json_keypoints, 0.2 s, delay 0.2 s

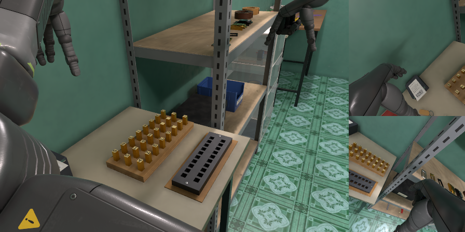R 378 -352 1090, -1 -1 -100, 100 5 -1, 72, tips 15 -12 123, 15 106 124, 6 44 75, -10 40 66, -22 39 60. L 621 160 1133, 0 0 -100, -100 0 0, 96, tips 15 12 123, 21 -106 124, 4 -106 125, -13 -107 122, -28 -104 102. Base. Camera 139 345 1283, 60 -61 -51, -73 -68 -5
{"right": {"points": [379.2, -350.6, 1209.8, 332.6, -353.7, 1090.1, 424.4, -349.4, 1089.5], "thumb": [15.1, -12.3, 123.0], "index": [15.4, 105.5, 123.8], "middle": [6.0, 43.8, 74.6], "ring": [-9.8, 40.4, 66.3], "little": [-21.7, 39.1, 60.1]}, "left": {"points": [621.0, 160.2, 1253.0, 562.7, 160.3, 1133.2, 678.7, 160.3, 1132.9], "thumb": [15.1, 12.0, 123.1], "index": [21.1, -105.7, 124.2], "middle": [4.0, -106.2, 125.3], "ring": [-12.5, -106.9, 121.5], "little": [-28.1, -104.4, 102.2]}, "base": [0.0, 0.0, 0.000]}

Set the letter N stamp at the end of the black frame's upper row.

{"right": {"points": [394.0, -369.2, 1151.7, 347.7, -378.1, 1032.2, 438.4, -364.9, 1031.3], "thumb": [14.9, -12.0, 123.1], "index": [15.6, 105.6, 124.2], "middle": [6.0, 43.9, 74.7], "ring": [-9.8, 40.6, 66.5], "little": [-21.3, 39.8, 60.8]}, "left": {"points": [620.9, 159.9, 1253.0, 562.6, 160.1, 1133.1, 678.6, 160.2, 1132.9]}}
